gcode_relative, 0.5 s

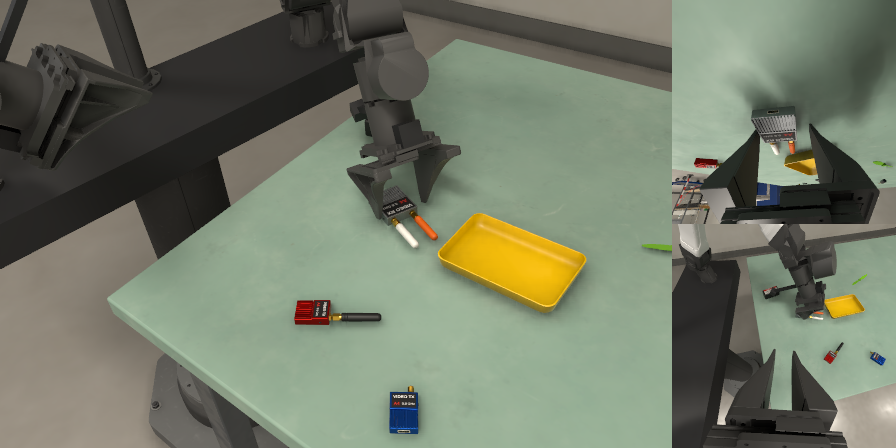R 368 -141 262, 5 75 -66, 99 -13 -8, 22. L 473 120 14, 45 -14 -88, 28 96 0, 66. Camera 957 -336 566, -61 44 -66, 64 76 -9

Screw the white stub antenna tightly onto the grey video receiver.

T2 G91 G1 X-10.5 Y4.4 Z15.5 A0.5 B1.4 C0.0 S66.0
